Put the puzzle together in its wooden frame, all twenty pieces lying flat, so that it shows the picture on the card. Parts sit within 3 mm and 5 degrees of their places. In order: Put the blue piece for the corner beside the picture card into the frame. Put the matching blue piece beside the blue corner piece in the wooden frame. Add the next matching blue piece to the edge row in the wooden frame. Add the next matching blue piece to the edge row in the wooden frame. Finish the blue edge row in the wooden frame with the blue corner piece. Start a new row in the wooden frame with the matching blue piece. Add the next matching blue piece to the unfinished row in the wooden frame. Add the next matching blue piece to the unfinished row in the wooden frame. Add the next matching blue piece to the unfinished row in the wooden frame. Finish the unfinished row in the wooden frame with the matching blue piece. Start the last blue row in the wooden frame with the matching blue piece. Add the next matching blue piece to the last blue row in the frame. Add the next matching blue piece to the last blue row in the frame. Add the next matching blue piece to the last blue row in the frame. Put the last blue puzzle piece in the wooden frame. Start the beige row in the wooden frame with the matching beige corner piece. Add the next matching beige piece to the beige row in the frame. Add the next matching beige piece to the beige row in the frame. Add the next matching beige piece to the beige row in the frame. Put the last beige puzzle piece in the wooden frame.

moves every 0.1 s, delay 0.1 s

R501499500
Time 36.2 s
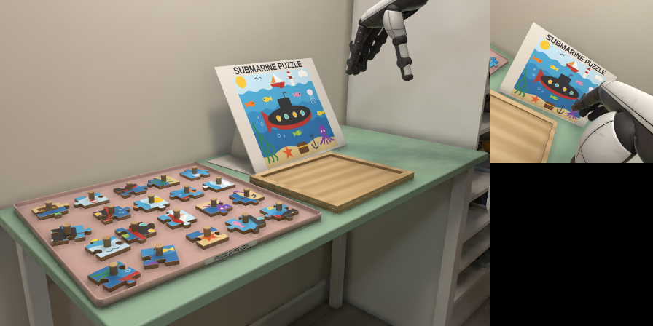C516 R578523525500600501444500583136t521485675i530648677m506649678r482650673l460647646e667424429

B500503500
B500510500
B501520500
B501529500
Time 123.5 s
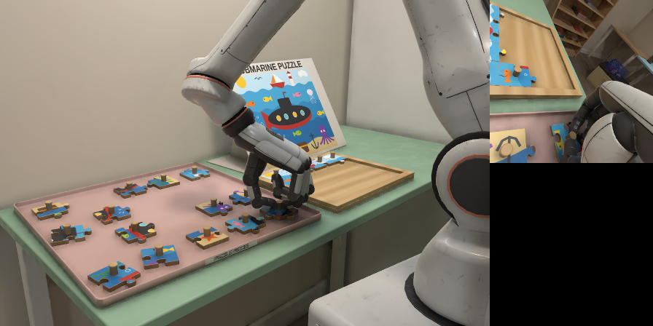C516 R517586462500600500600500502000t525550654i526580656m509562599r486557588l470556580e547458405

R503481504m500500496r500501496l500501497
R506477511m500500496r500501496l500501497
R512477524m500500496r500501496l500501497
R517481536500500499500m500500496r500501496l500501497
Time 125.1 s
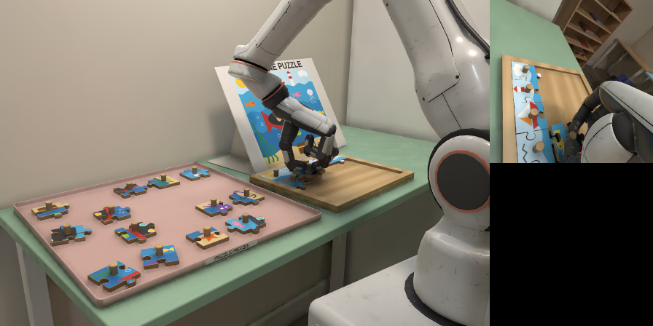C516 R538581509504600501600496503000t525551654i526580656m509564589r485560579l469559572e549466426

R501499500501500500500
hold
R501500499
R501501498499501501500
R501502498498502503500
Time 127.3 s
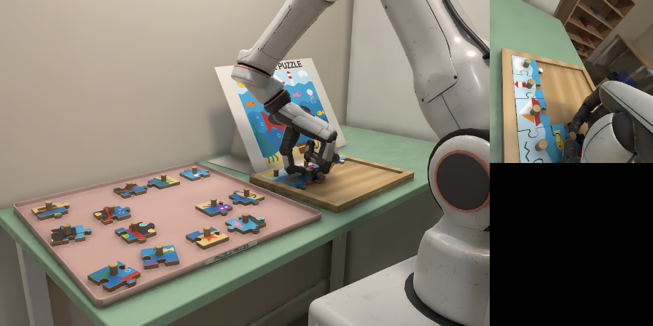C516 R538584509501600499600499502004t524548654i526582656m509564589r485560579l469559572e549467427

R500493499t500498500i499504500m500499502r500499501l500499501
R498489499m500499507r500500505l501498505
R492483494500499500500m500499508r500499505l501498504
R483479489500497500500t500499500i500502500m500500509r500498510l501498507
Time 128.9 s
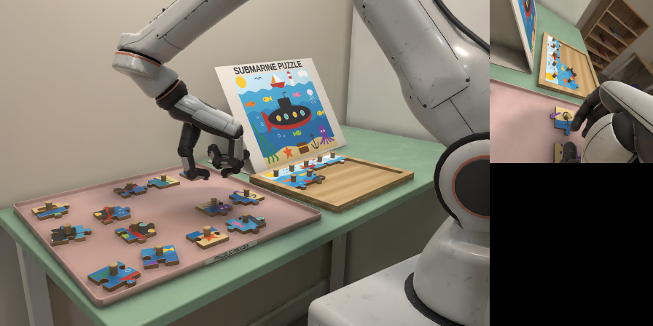C516 R481574474502600501596498529009t524545654i525589656m509561605r486557594l469555585e530468409

R450500469499492501500
R449500469499492502500
R450500469500493502500
R450500469500493502500
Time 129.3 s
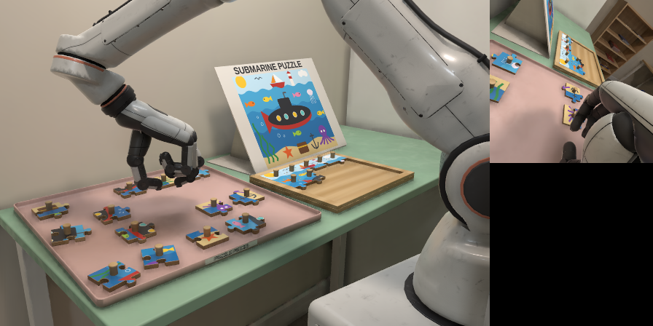C516 R459574460502600500592498540009t524545654i525589656m509561605r486557594l470555585e519474405

R451500469499492502500
R451500470499492502500
R452502470500493502500
R456506473500494501500
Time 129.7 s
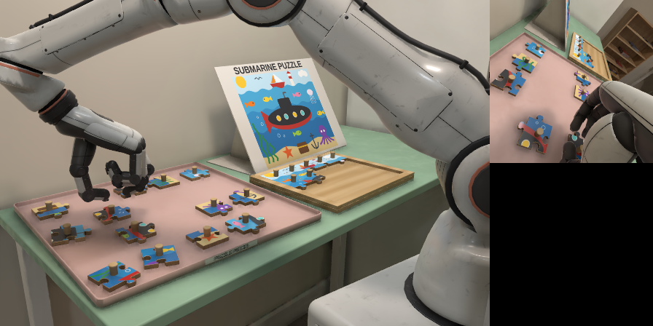C516 R434574445501600500586499551009t524545654i525589656m509561605r486557594l470555585e504489398

R465510479500494501500
R475514486500496502500
R486513493499498502500
R495510498
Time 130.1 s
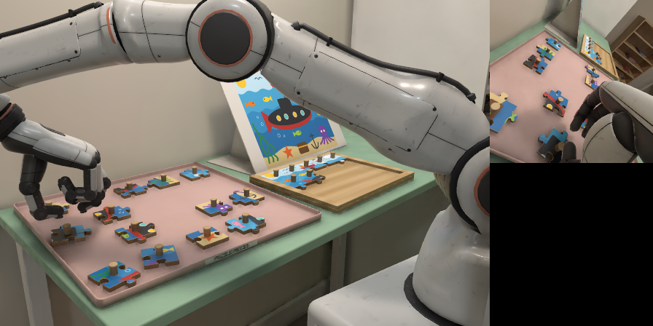C516 R420580436501600501583498556009t524545654i525589656m509561605r486557594l470555585e496502395

hold
R501500501
hold
R501499500
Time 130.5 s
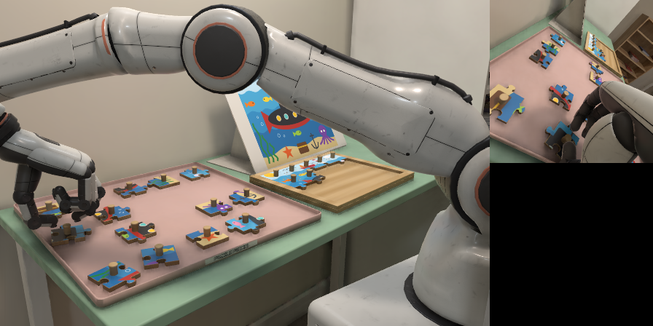C516 R419582436501600500583499556009t524545654i525589656m509561605r486557594l470555585e496503395

hold
R502501500
R503503500500499501500
R503504500
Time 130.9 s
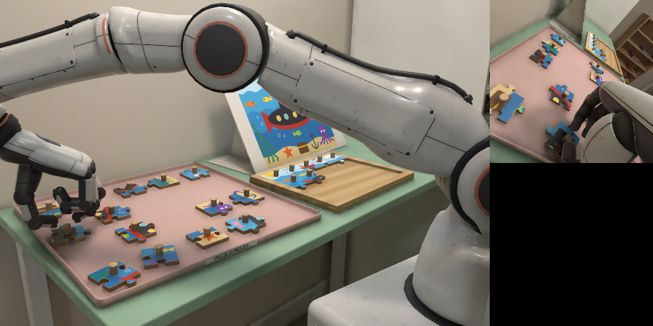C516 R420582436500600500582500557009t524545654i525589656m509561605r486557594l470555585e496502395

R503503500
R502504500
R502504500
R502504500
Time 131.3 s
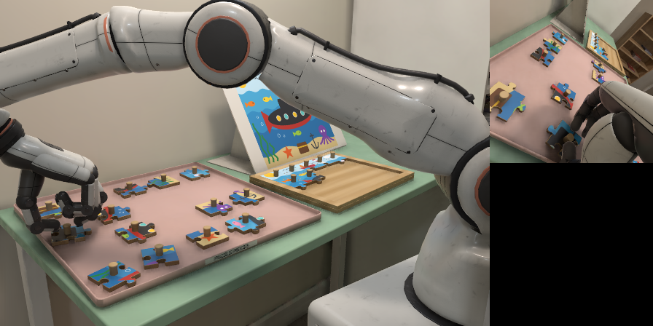C516 R420585436500600500582500557009t524545654i525589656m509561605r486557594l470555585e496501395

R501504500
R501503500
R501502500
R501501500
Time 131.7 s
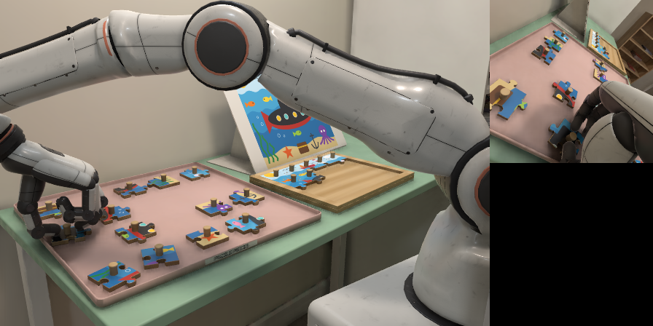C516 R420586437500600500582500557009t524545654i525589656m509561605r486557594l470555585e496502395

R501502500
R501499500i499501501
hold
hold
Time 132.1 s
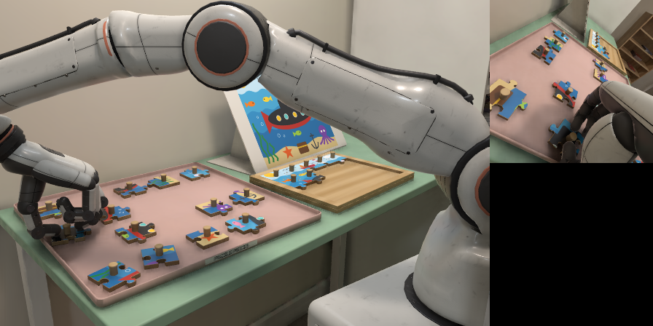C516 R420586437500600500582500557009t524545654i525589656m509561605r486557594l470555585e496502396

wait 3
R502498499i499501501
R502497499500501500500t500502501i500498501
Rt500505500i500495500
R501499500i501494499
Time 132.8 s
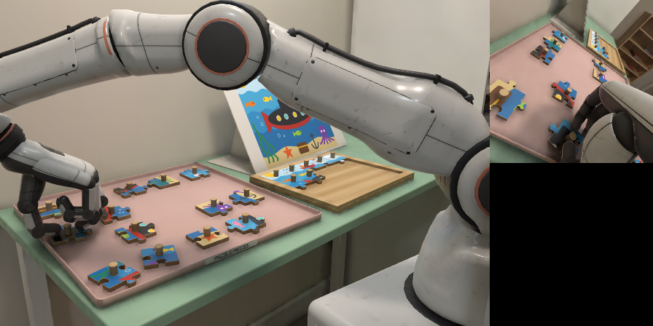C516 R420586436500600500583500556006t524547655i525587657m509561605r486557594l470555585e496502395

Rt500503500i501494500
Rt500502500i501495500
Rt500502500i500495500
Rt500499500i500499499
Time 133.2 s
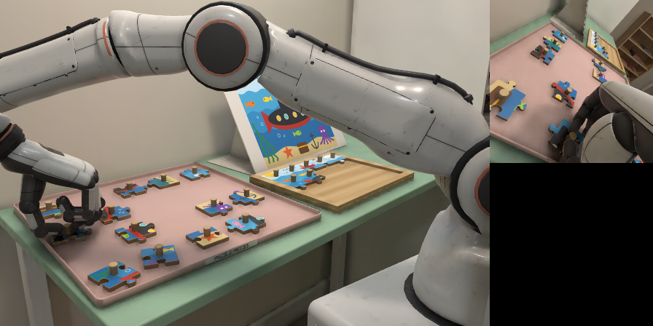C516 R420586437500600500583500556000t524550655i526581657m509561605r486557594l470555585e496502396

Rt500501499i500497498m500500498r500500498l500500498
Rt501504497i501495497m500499495r500500496l501500496
Rt501505497r500500496l501501496
Rt501506498i501495498m500500495r500500496l501501496
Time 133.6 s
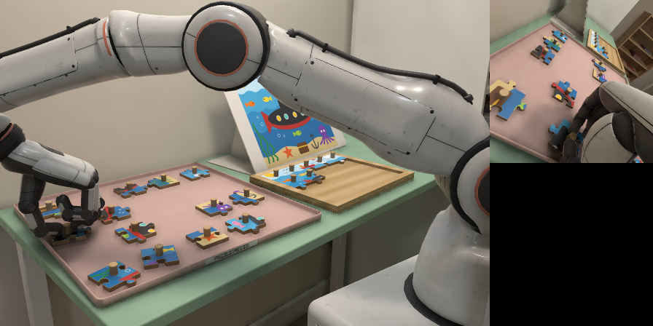C516 R420586437500600500583500556000t524550654i526580656m509561602r486557591l470556582e496502396

Rm500500495r500500496l501501496
Rm500500495r500501496
Rm500500496r500501496l500501497
Rm500500496r500501496l500501497
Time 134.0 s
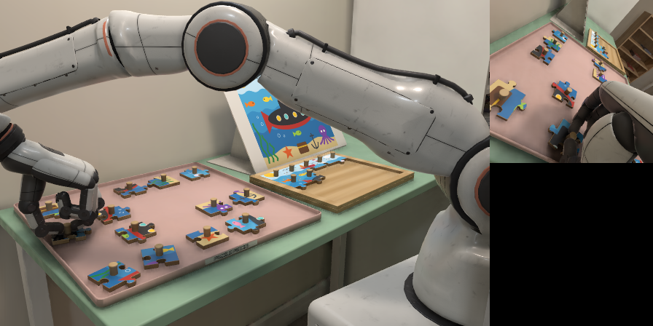C516 R420586437500600500583500556000t525551654i526580656m510561595r486558585l470557577e496502396

R502494499m500501496r500501496l500501497
R503488500
R506479503500498500500m500502498r499502498l500501498
R511474507500495500500
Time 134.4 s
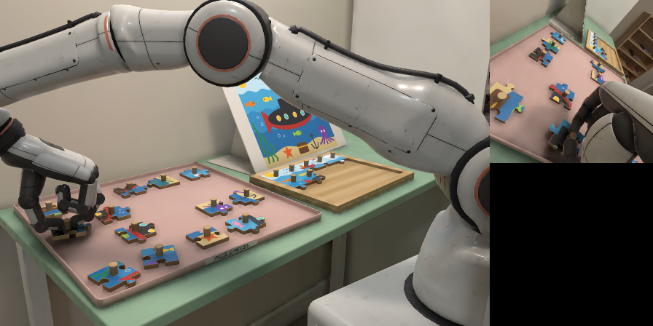C516 R421582437500600500582500557000t525551654i526580656m510562591r486559581l469558573e497499395

R521475513500492501500m500502498r499502498l500501499
R530481518500489500500
R537487523501486500500
R541493525501484500500
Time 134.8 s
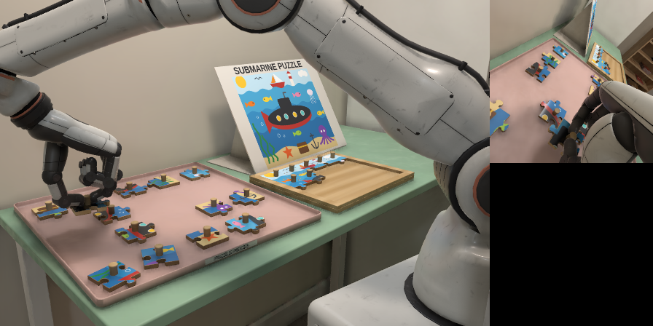C516 R432573445499600500571501570000t525551654i526580656m510564589r485560579l469559572e510480396

R546497528501482500500
R549498531501481500500
R552498532501480500500
R552498533501480500500
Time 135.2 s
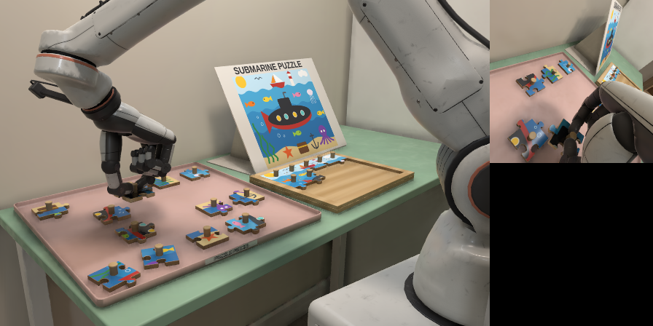C516 R453573458498600500548501588000t525551654i526580656m510564589r485561579l469559572e531463397

R551498533502480500500
R552498533502479500500
R552498532502479500500
R551499533502480500500
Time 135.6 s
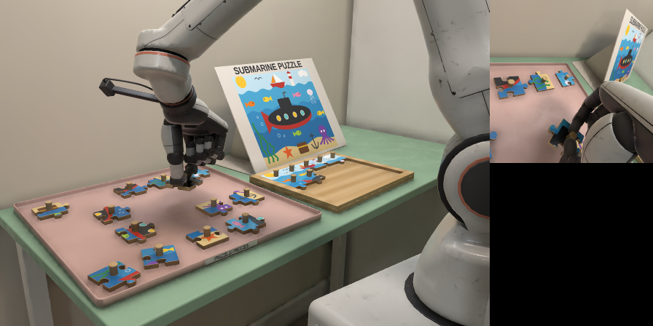C516 R475573472498600500517501599000t525551654i526580656m510564589r485561579l469559572e553454395

R551499533502480501500
R551498533502480501500
R549498531502481500500
R545499529502483500500
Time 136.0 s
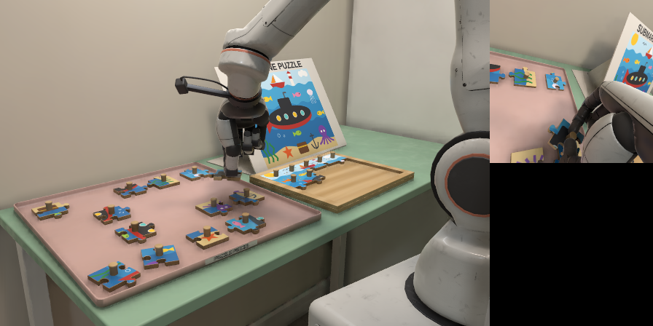C516 R496573485497600499486500599000t525551654i526580656m510564589r485561579l469559572e567451392

R536498524502486500500
R529498519502489500500
R522498515502492500500
R519498513501493500500
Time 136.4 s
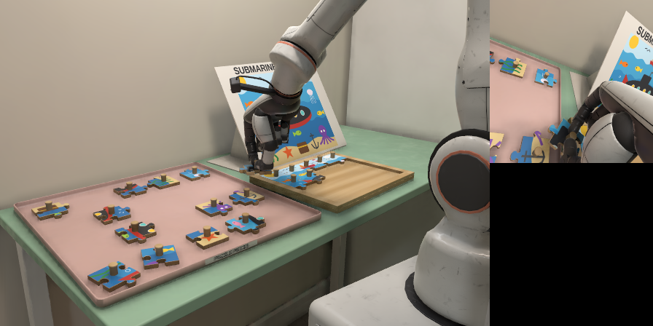C516 R508573493497600500470499595000t525551654i526580656m510564589r485561579l469559572e570451391

R517498511501494500500
R516499510501495500500
R516499510501495500500
R515499510501494500500
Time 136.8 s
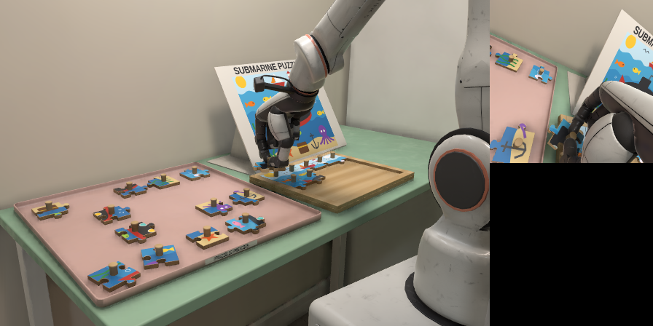C516 R516573498497600501461498592000t525551654i526580656m510564589r485561579l469559572e571451392

R515499510501494500500
R516499510501494500500
R518500511500492500500
R521500513500491501500
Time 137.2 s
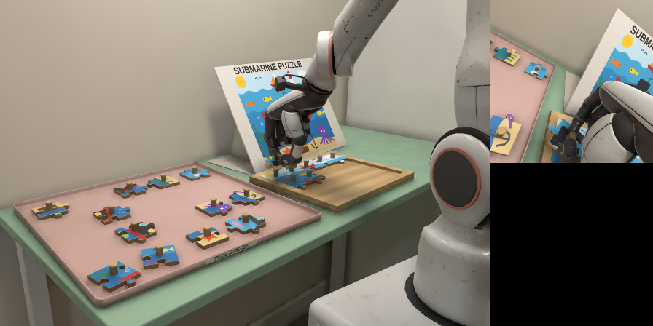C516 R523573503497600501451498587000t525551654i526580656m510564589r485561579l469559572e572451395

R525499516501490501500
R530498520502488500500
R535500523501486500500
R540504526501483500500
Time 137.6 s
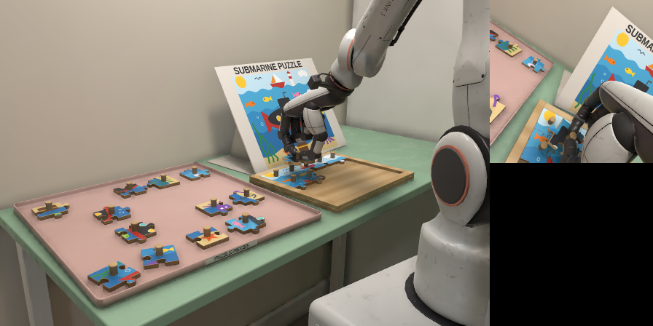C516 R536573511496600502436496577000t525551654i526580656m510564589r485561579l469559572e573453403

R538510524501484500500
R530515519501488500500
R519517512500493500500
R509514505500497500500
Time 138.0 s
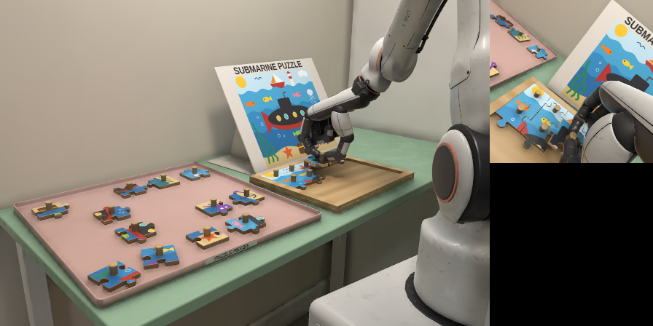C516 R548578519495600502423495564000t525551654i526580656m510564589r485561579l469559572e576456414

R502509500
hold
hold
hold
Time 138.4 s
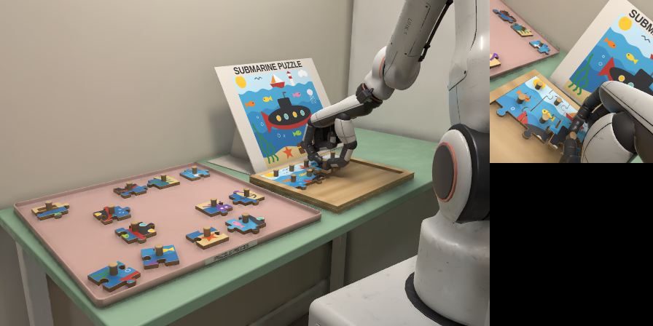C516 R549582520495600502422495563000t525551654i526580656m510564589r485561579l469559572e577458419

hold
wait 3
R499500499500500499500
R498501499500500498500
R497502499500500498500
